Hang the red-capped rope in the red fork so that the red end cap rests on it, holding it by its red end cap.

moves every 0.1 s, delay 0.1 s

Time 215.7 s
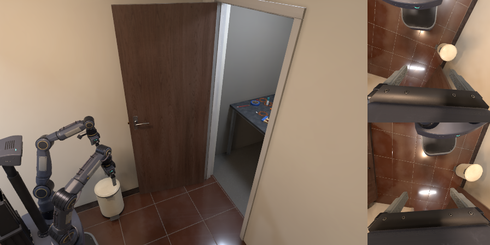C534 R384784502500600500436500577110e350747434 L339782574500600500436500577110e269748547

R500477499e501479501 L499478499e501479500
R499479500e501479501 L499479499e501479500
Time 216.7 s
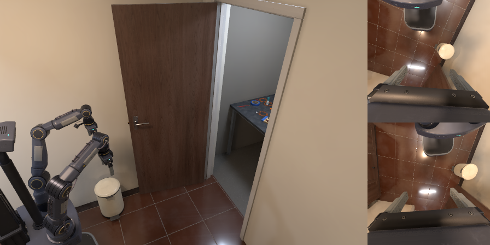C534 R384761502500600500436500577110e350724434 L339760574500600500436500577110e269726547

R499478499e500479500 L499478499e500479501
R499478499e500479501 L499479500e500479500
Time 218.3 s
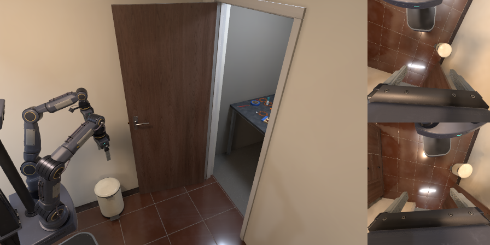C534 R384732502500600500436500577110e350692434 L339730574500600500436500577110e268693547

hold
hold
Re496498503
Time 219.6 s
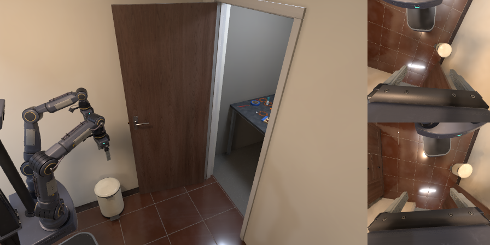C534 R384732502500600500436500577110e341689438 L339730574500600500436500577110e268693547

Re489498508
Re489498509
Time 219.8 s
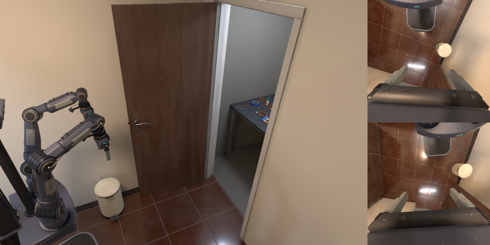C534 R384732502500600500436500577110e339689439 L339730574500600500436500577110e268693547

hold
hold
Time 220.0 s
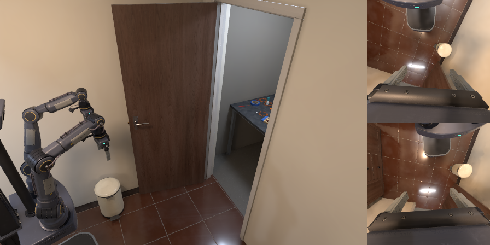C534 R384732502500600500436500577110e337688441 L339730574500600500436500577110e268693547

hold
hold
Le502499496
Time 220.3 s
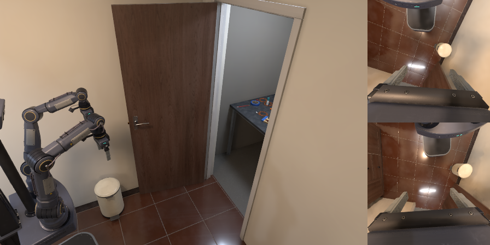C534 R384732502500600500436500577110e336688441 L339730574500600500436500577110e268693547

Le503498492
Le504497491
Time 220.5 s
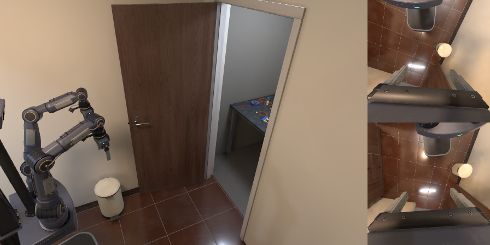C534 R384732502500600500436500577110e336688441 L339730574500600500436500577110e269693546

Le504497491
hold
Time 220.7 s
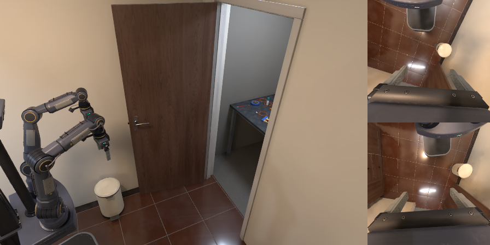C534 R384732502500600500436500577110e336688441 L339730574500600500436500577110e269692544

Le503499494
hold
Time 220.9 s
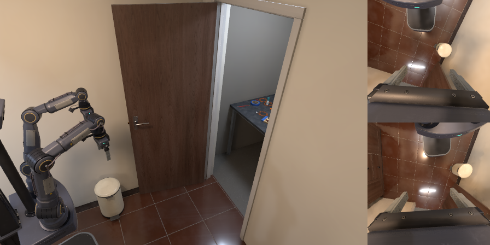C534 R384732502500600500436500577110e336688441 L339730574500600500436500577110e270692543

hold
hold
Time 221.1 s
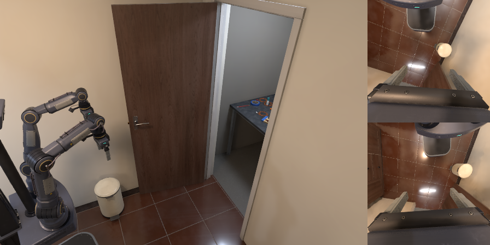C534 R384732502500600500436500577110e336688441 L339730574500600500436500577110e270692542

hold
B501500500
B504500500
B508499499
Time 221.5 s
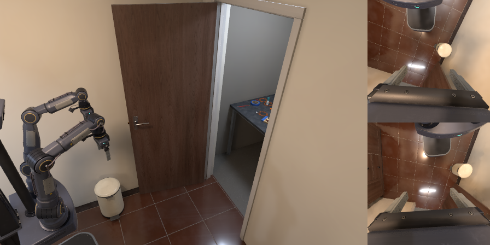C534 R384732502500600500436500577110e337688441 L339730574500600500436500577110e270692542

B511499499
B514499499
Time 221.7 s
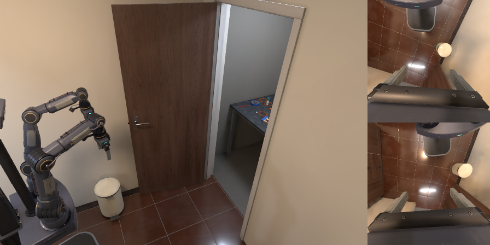C534 R385732502500600500436500577110e338688442 L340730575500600500436500577110e272692543

B518499499
B522498499
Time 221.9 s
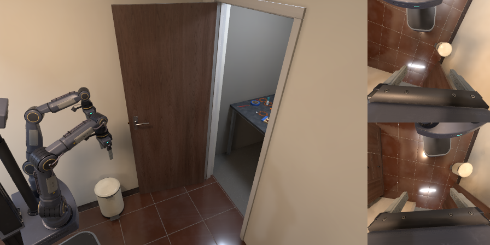C534 R388732504500600500436500577110e340688444 L343730576500600500436500577110e274692545

B525498498
B528498498
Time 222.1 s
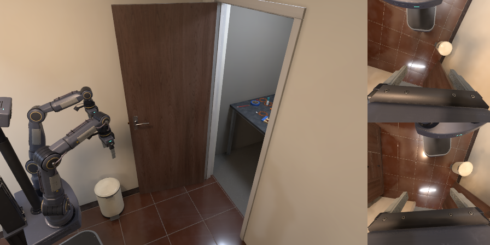C534 R391732506500600500436500577110e344688446 L346730579500600500436500577110e278692547

B531498498
B533497498
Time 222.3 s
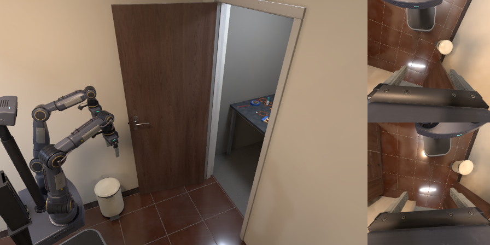C534 R396732509500600500436500577110e348688449 L352730582500600500436500577110e283692551

B537497497
B541497497
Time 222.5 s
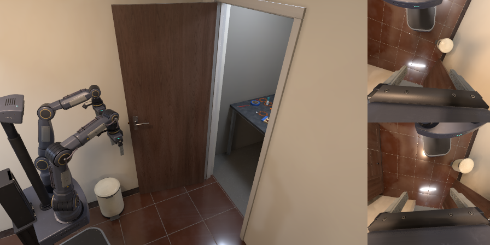C534 R402732513500600500437500577110e354688453 L358730586500600500437500577110e289692555

B543497497
B546496497
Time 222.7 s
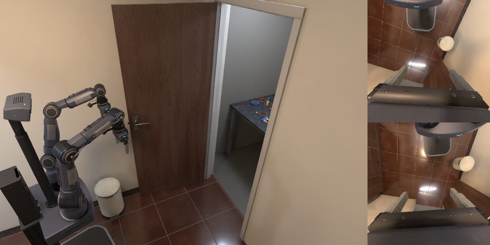C534 R409732517500600500437500578110e361688458 L365730590500600500437500578110e296692560

B549496497
B551496496
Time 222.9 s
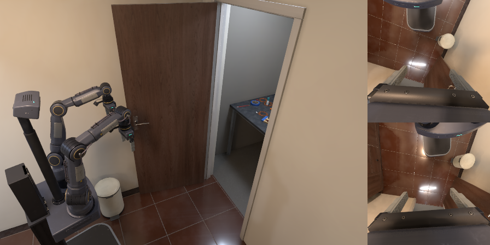C534 R417732522500600500437500578110e369688463 L373730596500600500437500578110e305692565

B554496496
B556496496
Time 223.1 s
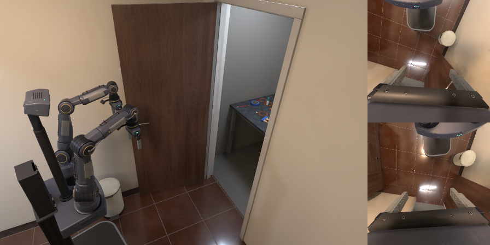C534 R427732528500600500438500578110e378688469 L383730601500600500438500578110e314692571

B560496496
B562495496
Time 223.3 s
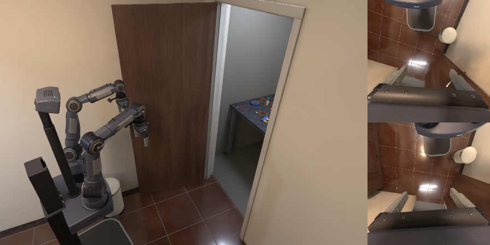C534 R436732534500600500438500579110e387688475 L393730608500600500438500579110e324692578

B562495496
B566495495
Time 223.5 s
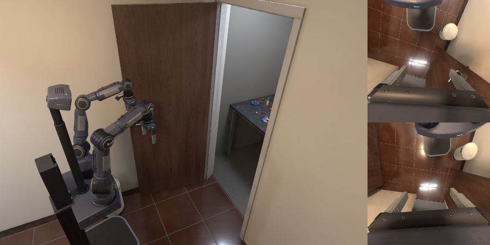C534 R448732541500600500439500579110e398688482 L405730615500600500439500579110e335692585

B567495495
B569494495
